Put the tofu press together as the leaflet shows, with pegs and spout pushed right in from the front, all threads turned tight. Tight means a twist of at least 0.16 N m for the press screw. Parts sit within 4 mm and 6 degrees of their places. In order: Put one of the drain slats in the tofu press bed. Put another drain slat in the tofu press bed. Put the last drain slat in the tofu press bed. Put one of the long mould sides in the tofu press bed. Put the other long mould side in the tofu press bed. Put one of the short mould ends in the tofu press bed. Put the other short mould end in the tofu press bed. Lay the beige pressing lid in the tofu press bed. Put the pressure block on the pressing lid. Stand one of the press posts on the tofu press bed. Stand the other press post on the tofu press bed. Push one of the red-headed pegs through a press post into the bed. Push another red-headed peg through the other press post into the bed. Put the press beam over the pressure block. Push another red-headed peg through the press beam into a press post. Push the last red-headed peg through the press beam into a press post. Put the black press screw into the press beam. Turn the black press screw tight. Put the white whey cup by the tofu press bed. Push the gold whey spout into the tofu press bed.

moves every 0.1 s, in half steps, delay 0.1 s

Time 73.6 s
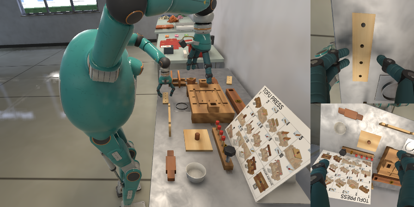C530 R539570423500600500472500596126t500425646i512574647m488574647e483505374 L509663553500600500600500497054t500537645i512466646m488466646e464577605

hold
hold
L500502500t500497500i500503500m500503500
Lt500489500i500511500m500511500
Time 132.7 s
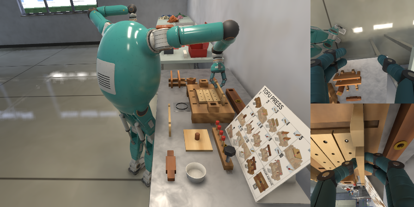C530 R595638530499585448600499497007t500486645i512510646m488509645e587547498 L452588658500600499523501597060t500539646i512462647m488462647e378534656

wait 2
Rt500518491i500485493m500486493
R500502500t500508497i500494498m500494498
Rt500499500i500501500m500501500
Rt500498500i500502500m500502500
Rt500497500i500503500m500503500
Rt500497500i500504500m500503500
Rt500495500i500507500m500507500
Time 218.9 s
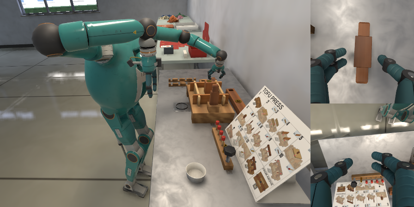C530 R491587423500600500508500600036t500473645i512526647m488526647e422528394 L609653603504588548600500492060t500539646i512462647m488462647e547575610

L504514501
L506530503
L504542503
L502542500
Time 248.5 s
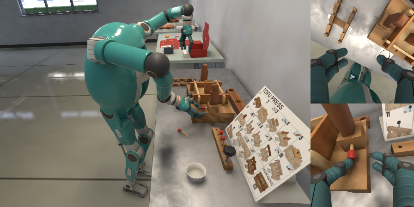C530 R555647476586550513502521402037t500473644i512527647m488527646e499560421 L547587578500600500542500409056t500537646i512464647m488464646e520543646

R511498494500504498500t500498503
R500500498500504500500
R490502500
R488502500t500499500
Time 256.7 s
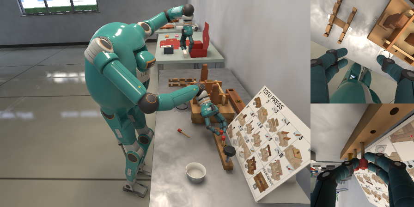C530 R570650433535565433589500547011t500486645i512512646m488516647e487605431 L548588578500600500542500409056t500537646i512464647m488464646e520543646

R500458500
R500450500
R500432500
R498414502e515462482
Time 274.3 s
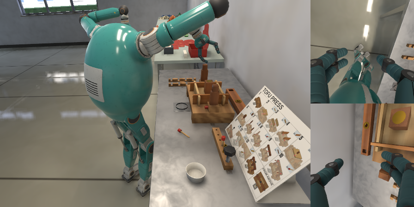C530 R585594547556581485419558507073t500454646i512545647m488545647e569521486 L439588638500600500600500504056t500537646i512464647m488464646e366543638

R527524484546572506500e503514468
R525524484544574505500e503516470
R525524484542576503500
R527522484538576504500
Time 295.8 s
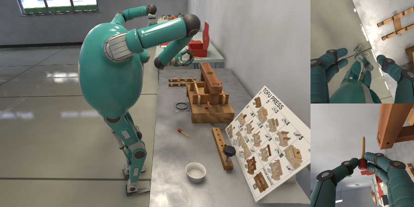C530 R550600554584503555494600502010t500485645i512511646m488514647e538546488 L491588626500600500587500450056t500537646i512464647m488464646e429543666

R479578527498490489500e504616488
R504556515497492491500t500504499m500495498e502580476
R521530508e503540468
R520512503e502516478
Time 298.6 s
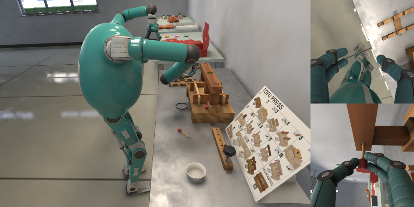C530 R558616561581493558510600499010t500486645i512511646m488514646e539568481 L491588626500600500587500450056t500537646i512464647m488464646e429543666

R510500500
R512500500
R512500498
R512500498
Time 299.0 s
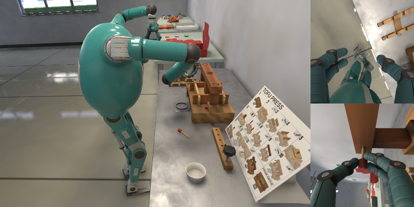C530 R561616561581493558510600499010t500486645i512511646m488514646e539568480 L491588626500600500587500450056t500537646i512464647m488464646e429543666

R510500500
R510500500
R510500500
hold
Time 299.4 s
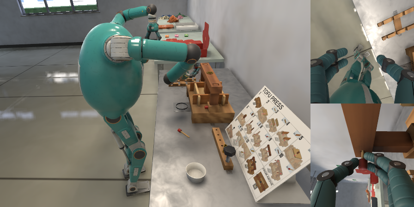C530 R563616561581493558510599499010t500486645i512511646m488514646e539567479 L491588626500600500587500450056t500537646i512464647m488464646e429543666

hold
hold
Rt500503499m500497499
Rt500501500i500499500m500499500
Rt500499500i500501500m500501500
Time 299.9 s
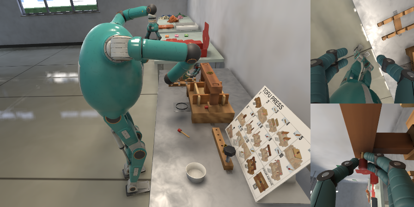C530 R563616561581493558510600499010t500486645i512511646m488515647e539567479 L491588626500600500587500450056t500537646i512464647m488464646e429543666

Rt500497500i500503500m500502500
Rt500496500i500504500m500504500
Rt500495500i500507500m500505500
Rt500496500i500506500
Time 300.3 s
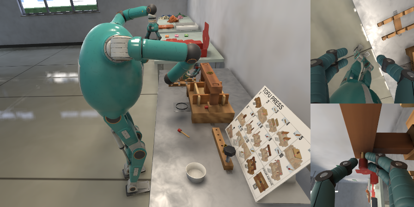C530 R563616561581493558510600499018t500481645i512515646m488518647e539567479 L491588626500600500587500450056t500537646i512464647m488464646e429543666

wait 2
Rt500499500
Ri500501501
hold
R494500501i500501500
R478500500
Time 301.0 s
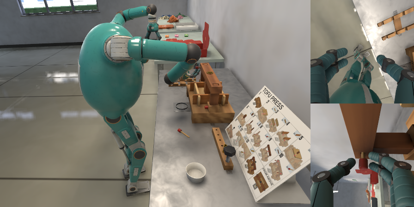C530 R563616561581493558510599499025t500478645i512520647m488521647e539567479 L491588626500600500587500450056t500537646i512464647m488464646e429543666

R463500502e498504514
R459496503
R468490507
R488482514
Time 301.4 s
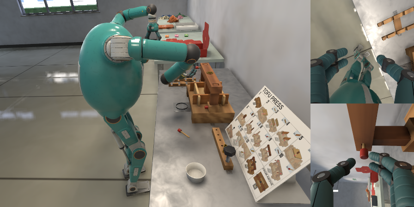C530 R556615561581493558510600499025t500478645i512521646m488521647e539568482 L491588626500600500587500450056t500537646i512464647m488464646e429543666

R508478515
R521486510
R524496500
R521500497
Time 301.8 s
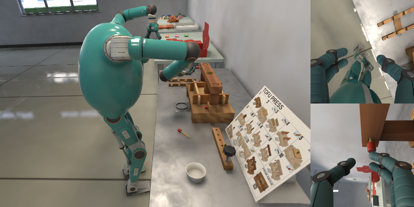C530 R558612564581493558510600499025t500478645i512521646m488521647e539566482 L491588626500600500587500450056t500537646i512464647m488464646e429543666

R514500498
hold
hold
R502500500
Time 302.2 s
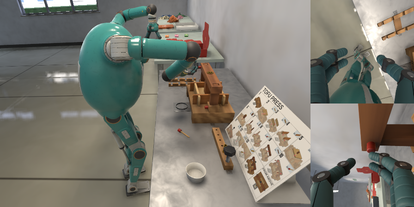C530 R560612563581493558510600499025t500478645i512520646m488521647e539565481 L491588626500600500587500450056t500537646i512464647m488464646e429543666

Ri500500501
hold
R500500500
R482500501
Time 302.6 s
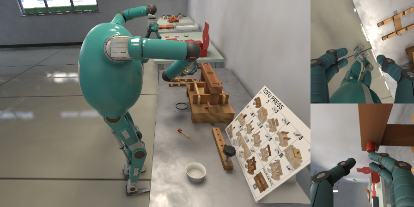C530 R560612563581493558510600499025t500478645i512520647m488521647e539565481 L491588626500600500587500450056t500537646i512464647m488464646e429543666

R459500501i500501500
R454492494501502504500e500504512
R462478486504506511500t500498500i500502500m500502500
R489460470509510520500
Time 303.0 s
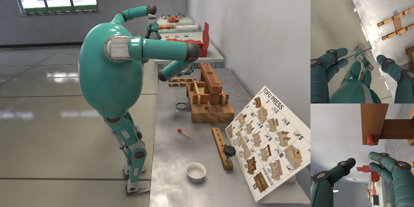C530 R552611562582494557507600499025t500478645i512521647m488521647e539566482 L491588626500600500587500450056t500537646i512464647m488464646e429543666

R520442453513516529500t500499500i500501500m500501500
R538432439519520534500
R541432434520522538500
R540432430522526540500e492438414
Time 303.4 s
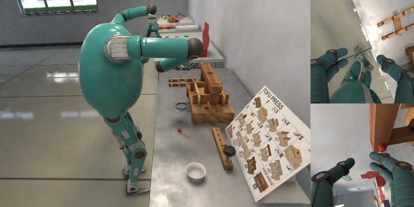C530 R557598551589508545485598511028t500477645i512522647m488522647e540556466 L491588626500600500587500450056t500537646i512464647m488464646e429543666

R539436425524528538500e486440415
R535442421526530539500
R534454415528534541500
R528464407532542542500
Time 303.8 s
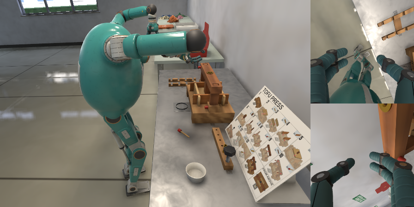C530 R566585534591529529462585535028t500477645i512522647m488522647e536544447 L491588626500600500587500450056t500537646i512464647m488464646e429543666

R520478402536548542500
R511488398538552539500e464478433
R503492397540558537500
R494500400541562535500
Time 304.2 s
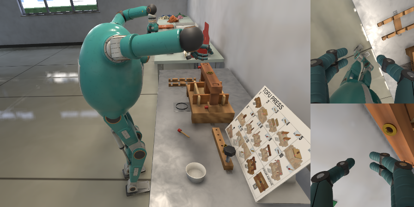C530 R570581511585551507459557571028t500477645i512522647m488522647e528539431 L491588626500600500587500450056t500537646i512464647m488464646e429543666

R488508401541566533500
R479514405541568531500
R472518412540570527500
R467526419539572523500
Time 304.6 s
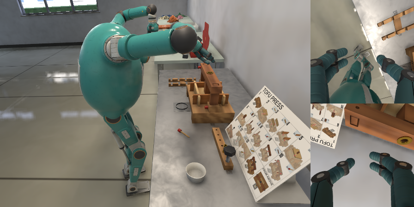C530 R566583489569572488494522597028t500477645i512522647m488522647e519538420 L491588626500600500587500450056t500537646i512464647m488464646e429543666

R462530427539574521500
R459534432537576518500e462494463
R456538438536578518500e463494469
R454544448534578516500e464500470
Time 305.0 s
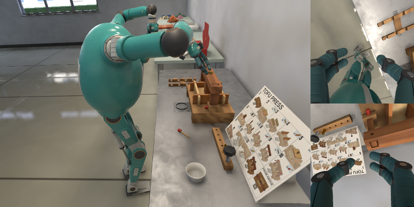C530 R556591473547585478547497588028t500477645i512522647m488522647e511538411 L491588626500600500587500450056t500537646i512464647m488464646e429543666

R453548456532578513500e464500472
R452556462530580513500
R451562467528580513500
R452572474528580513500
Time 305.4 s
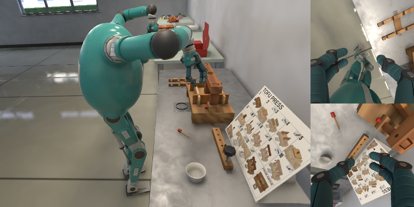C530 R545602463525594478589487544028t500477645i512522647m488522647e503539405 L491588626500600500587500450056t500537646i512464647m488464646e429543666

R455582480526582512500
R460590487522580512500
R461594491523576510500
R463598492521576510500
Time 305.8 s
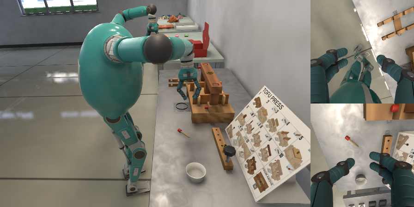C530 R535621459505599488598493483028t500477645i512522647m488522647e499542402 L491588626500600500587500450056t500537646i512464647m488464646e429543666

R466598494519572509500
R468598499519566509500
R472598497517560509500
R480586499511542506500
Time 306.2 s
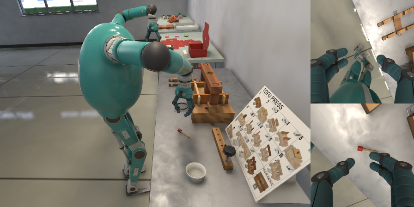C530 R527643458496600502576505435028t500477645i512522647m488522647e498549400 L491588626500600500587500450056t500537646i512464647m488464646e429543666

R492564501506520503500
R498536500502508500500
hold
hold
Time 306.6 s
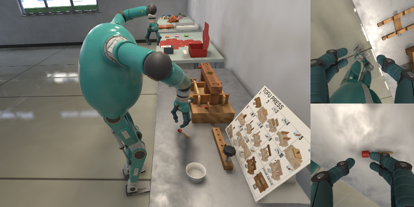C530 R525655458494600507565509425028t500477645i512522647m488522647e499554400 L491588626500600500587500450056t500537646i512464647m488464646e429543666

hold
R500500500
hold
R500506500
R501516496e507504505
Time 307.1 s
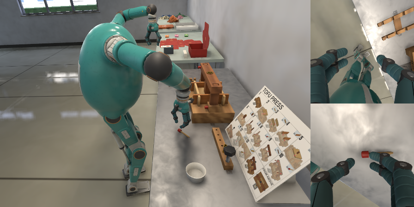C530 R525656458494600506565509425028t500477645i512522647m488522647e499554400 L491588626500600500587500450056t500537646i512464647m488464646e429543666

R503528494
R503534496
R500534498
hold
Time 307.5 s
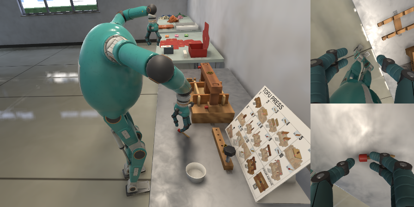C530 R525663458494600507566509425028t500477645i512522647m488522647e501558401 L491588626500600500587500450056t500537646i512464647m488464646e429543666

R500504498
hold
hold
R500502500
R500506500
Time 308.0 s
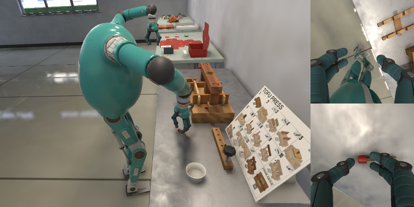C530 R525663457494600506566509425028t500477645i512522647m488522647e501558402 L491588626500600500587500450056t500537646i512464647m488464646e429543666

R500510500
R500512500
R500512500
R500510500
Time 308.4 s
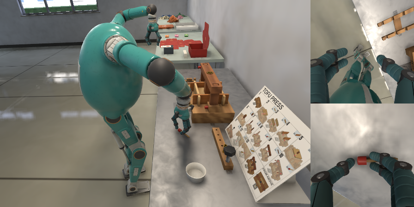C530 R525666457494600506566509425028t500477645i512522647m488522647e502560402 L491588626500600500587500450056t500537646i512464647m488464646e429543666

R500500500
Ri500501500
hold
hold
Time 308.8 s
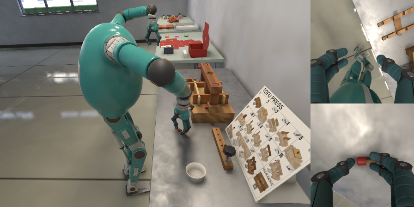C530 R525666457494600506566509425028t500477645i512522647m488522647e502560402 L491588626500600500587500450056t500537646i512464647m488464646e429543666

hold
Rm500501500
Rt500501500i500499500m500499500
Rt500505500i500495500m500495500
hold
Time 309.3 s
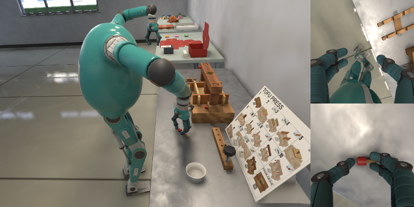C530 R525666457494600506566509425027t500477645i512521647m488521647e502560402 L491588626500600500587500450056t500537646i512464647m488464646e429543666

Rt500505500i500495500m500495500
Rt500505500i500495500m500495500
Rt500505500i500495500m500495500
Rt500501500i500495500m500495500
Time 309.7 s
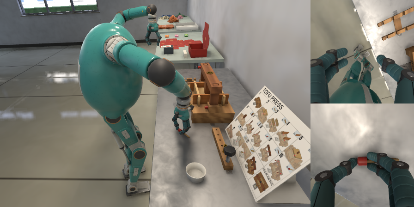C530 R525666457494600506566509425015t500483646i512516647m488516647e502560402 L491588626500600500587500450056t500537646i512464647m488464646e429543666

Rt500503499i500498499m500497499
Rt500508496i500495497m500495497
Rt500514494i500492496m500492496
hold
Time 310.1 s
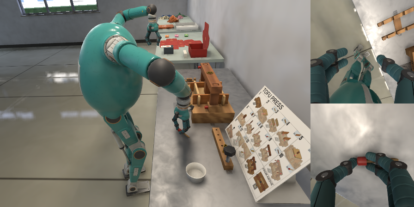C530 R525666457494600506566509425013t500484645i512514646m488514646e502560402 L491588626500600500587500450056t500537646i512464647m488464646e429543666

hold
R500478502
R501452504500496500500i500491497
R506436513498486498500
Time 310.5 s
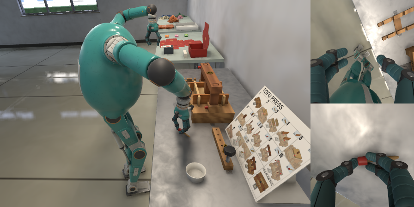C530 R525662458494600506566509425012t500485645i512515646m488514646e501556401 L491588626500600500587500450056t500537646i512464647m488464646e429543666

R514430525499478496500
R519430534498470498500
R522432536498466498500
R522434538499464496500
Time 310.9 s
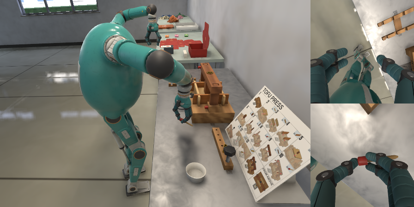C530 R529647463496600504579506439012t500485645i512515646m488514646e502551403 L491588626500600500587500450056t500537646i512464647m488464646e429543666

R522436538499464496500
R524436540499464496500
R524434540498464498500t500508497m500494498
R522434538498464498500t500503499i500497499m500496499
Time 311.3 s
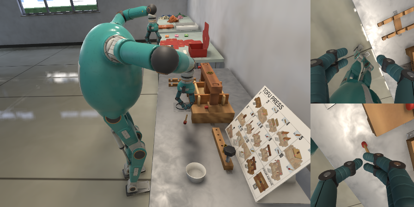C530 R534632472498600502593503462000t500495641i512507644m488507644e507549406 L491588626500600500587500450056t500537646i512464647m488464646e429543666

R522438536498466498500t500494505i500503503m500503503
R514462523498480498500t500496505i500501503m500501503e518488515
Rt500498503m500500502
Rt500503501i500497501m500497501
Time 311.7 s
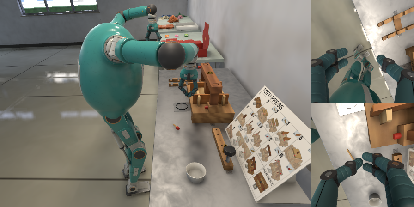C530 R538622478499600501598501481000t500491645i512508646m488508646e511547410 L491588626500600500587500450056t500537646i512464647m488464646e429543666

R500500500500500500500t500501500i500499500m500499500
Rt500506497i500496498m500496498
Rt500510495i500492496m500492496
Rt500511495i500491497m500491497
